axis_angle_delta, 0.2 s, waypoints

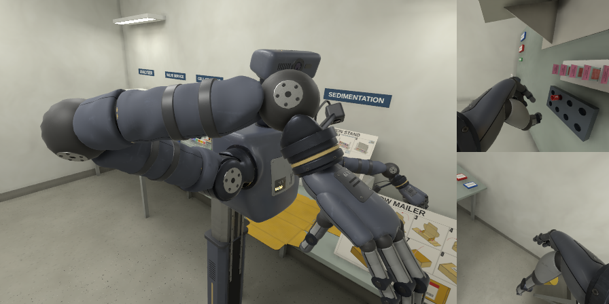R 424 -330 533, 0 0 -100, 100 0 0, 96, tips 15 -12 123, 21 106 124, 4 106 125, -13 107 122, -28 104 102. L 413 699 127, 29 47 -83, -86 52 -1, 14, tips 15 -26 124, 15 -67 125, 6 -43 74, -10 -40 66, -21 -39 59. Base. Camera 483 -611 777, -65 67 -36, 71 71 2

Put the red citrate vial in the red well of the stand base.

right position: 0.0 -0.1 0.0; thumb: 0.0 0.0 0.0
left position: 2.4 -0.9 -3.7; rotation: 0.14 0.05 -0.99 2.9; gripper: 1.4; thumb: 0.0 -0.1 0.0; index: 0.0 0.0 0.0; middle: 0.0 0.0 0.0; ring: 0.0 -0.1 -0.1; little: 0.0 0.0 0.0
base: 0.1 0.0 0.0
